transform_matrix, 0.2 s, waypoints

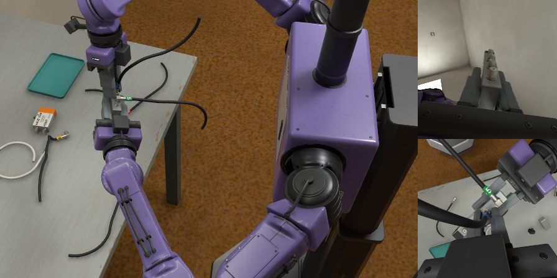R 504 3 1153, -4 16 -99, 22 96 15, 16. L 506 3 1109, 31 -95 0, 92 30 26, 24. Camera 231 833 2049, 4 -63 -78, -99 -11 4
right matrix: -0.974 0.224 -0.044 0.504 0.214 0.963 0.165 0.003 0.079 0.151 -0.985 1.153; gripper: 0.016
left matrix: 0.248 0.918 0.310 0.506 0.077 0.300 -0.951 0.003 -0.966 0.260 0.003 1.109; gripper: 0.024

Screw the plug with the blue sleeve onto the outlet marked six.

right matrix: -0.972 0.232 -0.042 0.503 0.222 0.961 0.165 0.003 0.079 0.151 -0.985 1.153; gripper: 0.000
left matrix: 0.248 0.918 0.310 0.506 0.075 0.301 -0.951 0.003 -0.966 0.259 0.005 1.109; gripper: 0.000
